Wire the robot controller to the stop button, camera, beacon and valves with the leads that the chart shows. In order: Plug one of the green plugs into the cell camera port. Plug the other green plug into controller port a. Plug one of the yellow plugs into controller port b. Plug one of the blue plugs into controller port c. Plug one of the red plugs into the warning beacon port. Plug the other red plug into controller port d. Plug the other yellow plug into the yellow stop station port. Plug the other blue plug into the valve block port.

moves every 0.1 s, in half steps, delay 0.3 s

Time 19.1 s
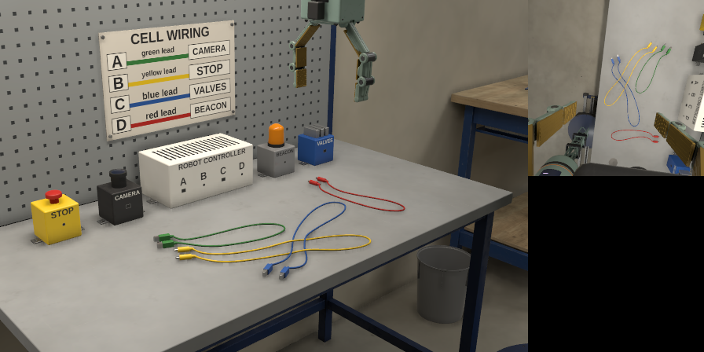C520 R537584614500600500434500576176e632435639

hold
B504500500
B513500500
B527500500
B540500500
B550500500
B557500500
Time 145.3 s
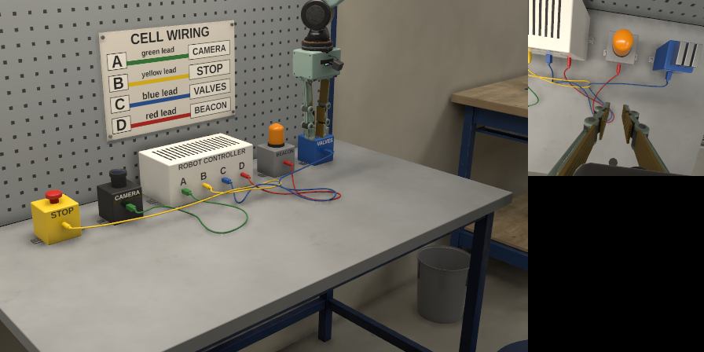C520 R536636718501600500576499565028e613461700

R401526452
R401526452
R401528452
R401528454
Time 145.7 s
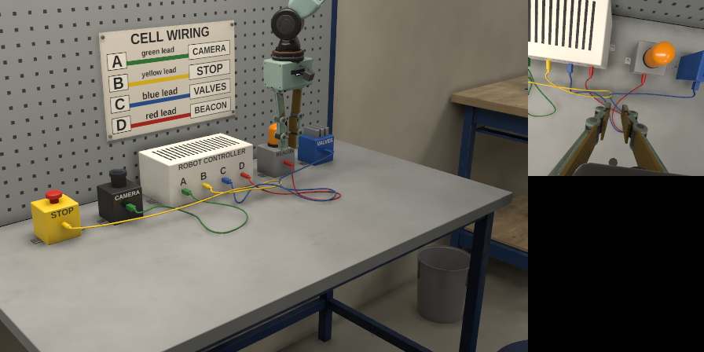C520 R516641707502600500576499565028e601475694

R401528454
R405530463
R410534472
R428536494
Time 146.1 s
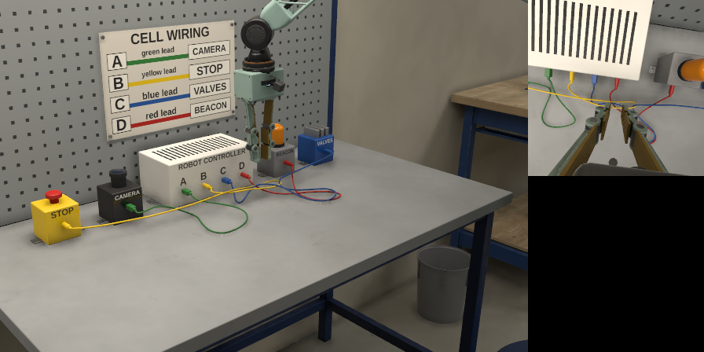C520 R495647697502600500576498565028e590491687

R449536511
R470528517
R482516515
R489508510501500504500
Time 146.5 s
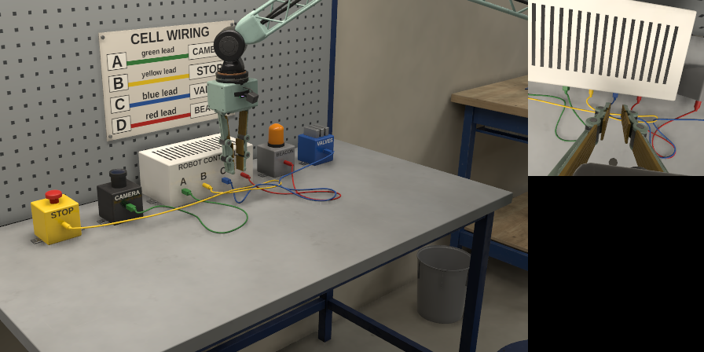C520 R479653693502600500576498565028e582511683

R495504507
R498504502
hold
hold
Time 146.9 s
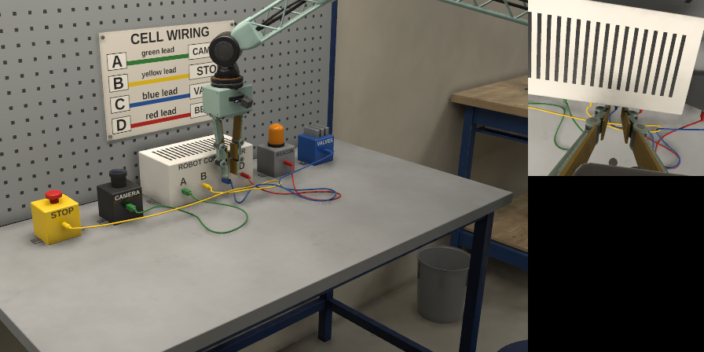C520 R475657695501600500576499565028e579519685

hold
hold
hold
hold
R500500502
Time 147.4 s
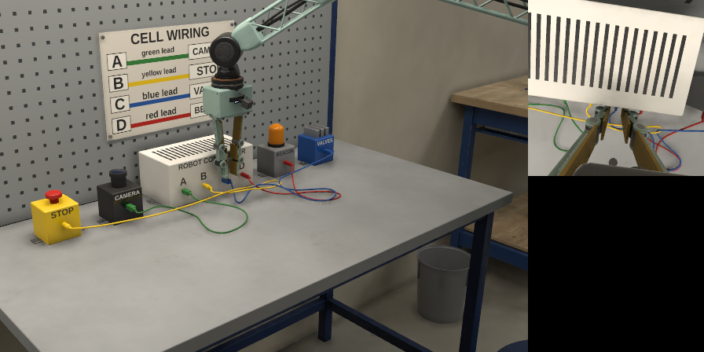C520 R475657696500600500576500565028e580518685

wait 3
R496516503
R495530505
R495534505
R498522502
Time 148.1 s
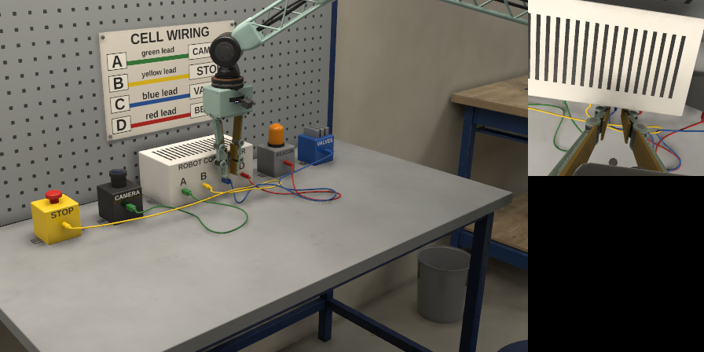C520 R475657696500600500576500565028e580518685

R500512500
R500508500
R500504500
hold
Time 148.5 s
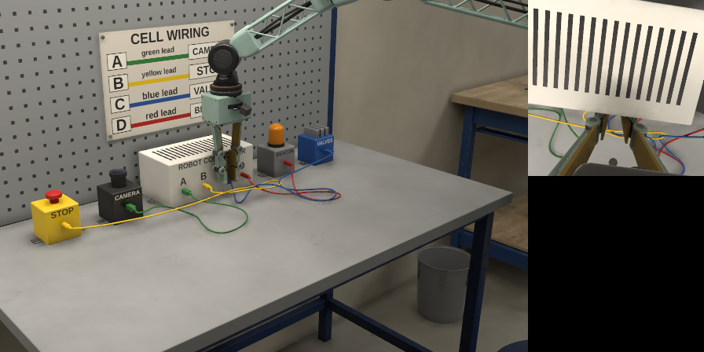C520 R475662697501600500576500565028e578523686

R498500500500500500472
hold
hold
hold
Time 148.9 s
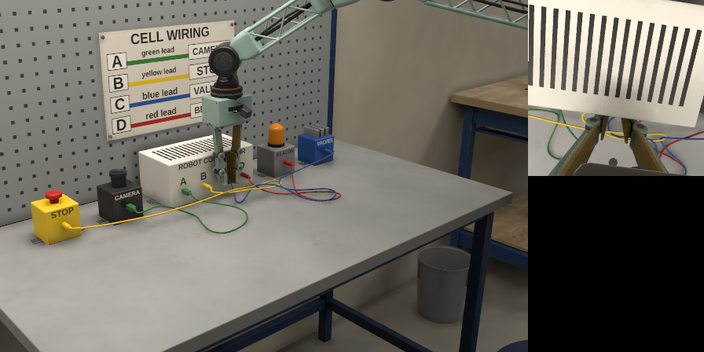C520 R475664697500600500576500565028e578524686

hold
hold
hold
hold
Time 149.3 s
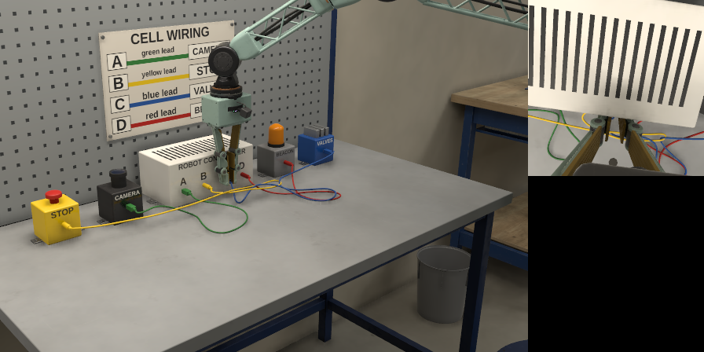C520 R474664697500600500576500565014e578524686

R495500505
R491500510
R490500512500500502500
hold
R496500503
R502500498
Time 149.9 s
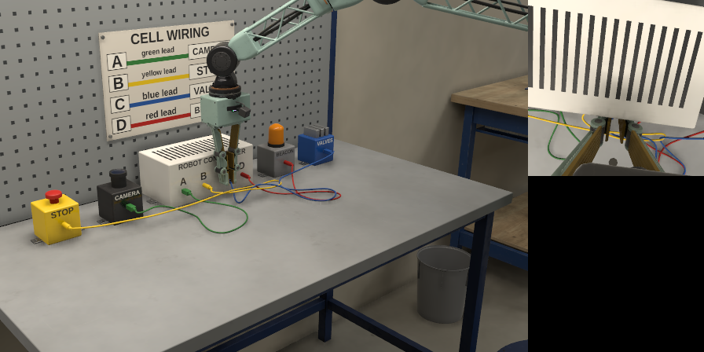C520 R474663697502600499576499565014e578526686

R502500498
hold
hold
R502500500500500500514
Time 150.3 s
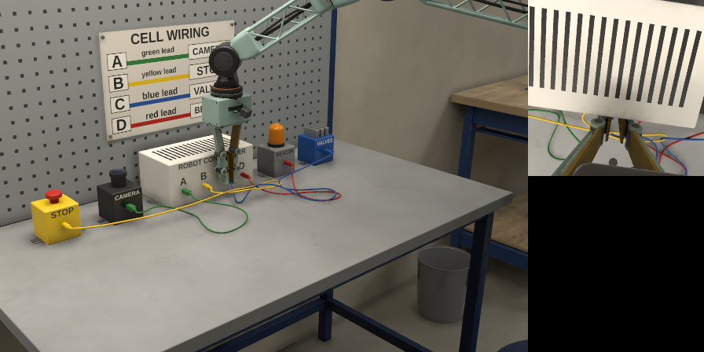C520 R474664697500600500576500565014e578524686

hold
hold
hold
R500490500
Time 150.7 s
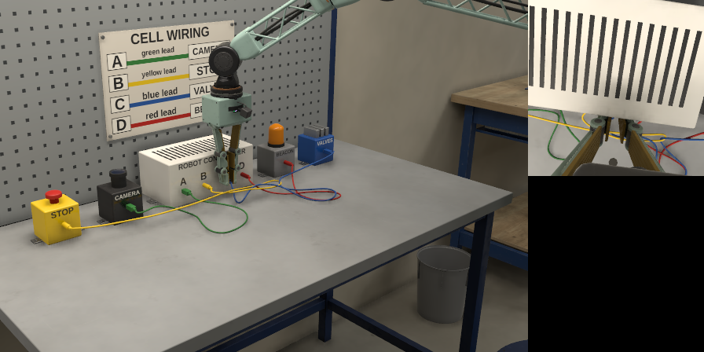C520 R475664697500600500575500566019e578524686

R502474498
R508458488500500500540
R520450476500500500540
R532442462502500500540
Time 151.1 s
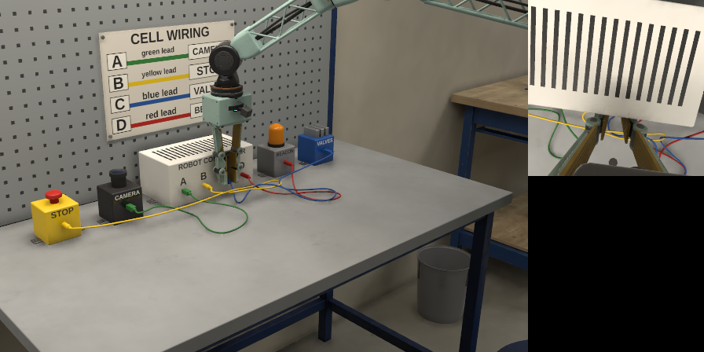C520 R475662697500600500575500566028e578523686

R543436452502500498534
R546434446
R547434443
R546434446
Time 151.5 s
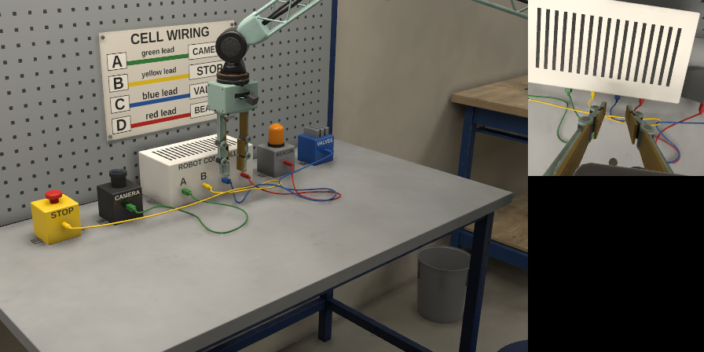C520 R480651691499600500575501566057e582511683

R542438450
R535450458
R525462467
R515478483
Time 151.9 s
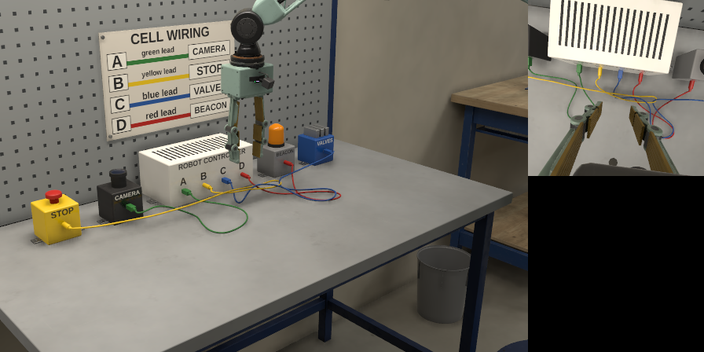C520 R489638680498600501576501565069e589492676

hold
hold
hold
R500500498
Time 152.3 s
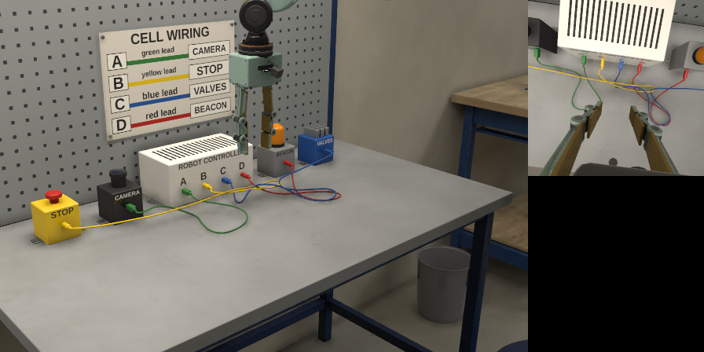C520 R494631674499600501576500566069e594483672

hold
hold
hold
hold
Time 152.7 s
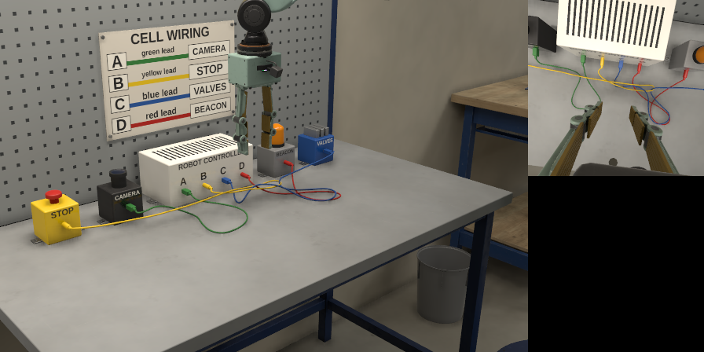C520 R494631674500600500576500566069e594483672

hold
hold
hold
hold
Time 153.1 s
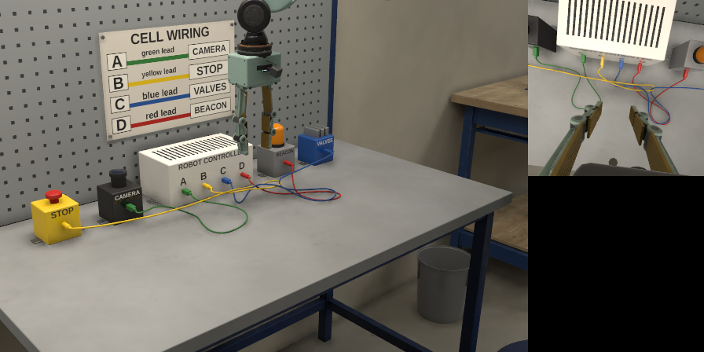C520 R494631674500600500576500566069e594483672

hold
hold
hold
hold
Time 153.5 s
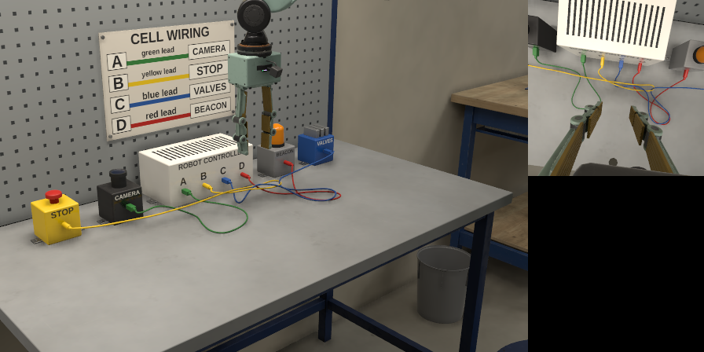C520 R494631674500600500576500566069e594483672

done
